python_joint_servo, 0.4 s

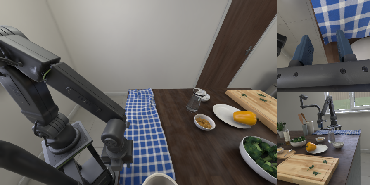R joints 56 8 127 -4 44 82, 132 -301 66, -3 -4 -100, 71 -71 1, 47. Camera 83 -440 492, 59 55 -59, 69 -73 0
arm.servo_j([0.980, 0.139, 2.220, -0.073, 0.767, 1.429])
arm.gripper.move(0.047)

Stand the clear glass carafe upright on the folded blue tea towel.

arm.servo_j([0.945, 0.141, 2.190, -0.005, 0.805, 1.414])
arm.gripper.move(0.060)
